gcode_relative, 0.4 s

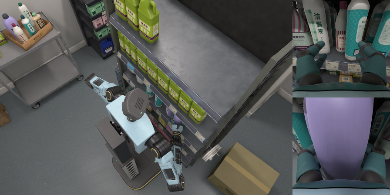R 404 -74 113, 76 65 -1, 65 -76 0, 67, tips 18 -42 131, 19 42 131, -19 42 131, -19 -42 131. L 285 305 103, 99 13 -1, 13 -99 0, 78, tips 19 47 131, 19 -47 132, -19 -47 131, -19 48 131. Base. Camera -173 -464 1655, 28 39 -88, 78 -63 -3

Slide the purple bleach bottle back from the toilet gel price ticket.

T1 G91 G1 X0.3 Y-0.4 Z1.8 A0.0 B0.0 C0.0 S52.2
T2 G91 G1 X0.6 Y-0.5 Z-0.1 A0.0 B0.0 C0.0 S78.6
